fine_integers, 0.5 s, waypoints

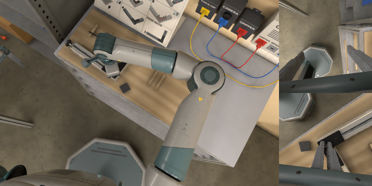R 548 -31 918, 0 0 -100, 91 42 0, 9. L 421 332 1040, 0 0 -100, 91 -42 0, 128. Base. Camera 240 -182 1867, 24 2 -97, 15 -99 1
54772,-3126,91774,16942,26418,4,851,42116,33158,104008,-26501,-16840,49,12800,0,0,0

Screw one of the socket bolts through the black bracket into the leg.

54798,-3145,91782,20455,23804,-26,1,42151,33140,104025,-26497,-16839,43,12800,-17,15,3
